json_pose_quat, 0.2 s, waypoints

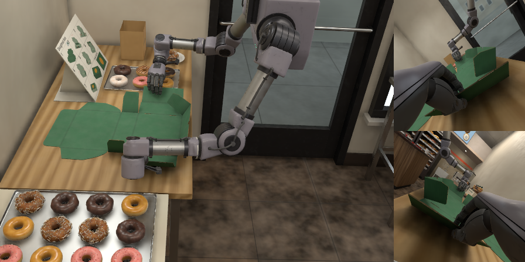R 442 -292 890, 4 47 -88, 8 88 47, 4, tips 15 36 124, 21 55 125, 5 54 126, -12 58 121, -30 57 109. L 468 233 894, -1 -47 -88, 1 88 -47, 7, tips 15 -35 124, 21 -58 125, 5 -56 125, -11 -53 122, -30 -58 109. Base. Camera 343 1507 1922, -4 -82 -57, -100 1 5
{"right": {"position": [0.442, -0.292, 0.890], "rotation": [0.008, 0.042, 0.970, 0.241], "gripper": 0.004, "thumb": [0.015, 0.036, 0.124], "index": [0.021, 0.055, 0.125], "middle": [0.005, 0.054, 0.126], "ring": [-0.012, 0.058, 0.121], "little": [-0.030, 0.057, 0.109]}, "left": {"position": [0.468, 0.233, 0.894], "rotation": [0.002, -0.006, -0.970, 0.241], "gripper": 0.007, "thumb": [0.015, -0.035, 0.124], "index": [0.021, -0.058, 0.125], "middle": [0.005, -0.056, 0.125], "ring": [-0.011, -0.053, 0.122], "little": [-0.030, -0.058, 0.109]}, "base": [0.000, 0.000, 0.000]}

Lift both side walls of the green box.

{"right": {"position": [0.442, -0.292, 0.889], "gripper": 0.000, "thumb": [0.015, 0.040, 0.124], "index": [0.021, 0.050, 0.125], "middle": [0.005, 0.051, 0.125], "ring": [-0.012, 0.053, 0.121], "little": [-0.029, 0.053, 0.109]}, "left": {"gripper": 0.000, "thumb": [0.015, -0.040, 0.124], "index": [0.021, -0.053, 0.125], "middle": [0.005, -0.051, 0.125], "ring": [-0.011, -0.051, 0.121], "little": [-0.029, -0.054, 0.109]}}
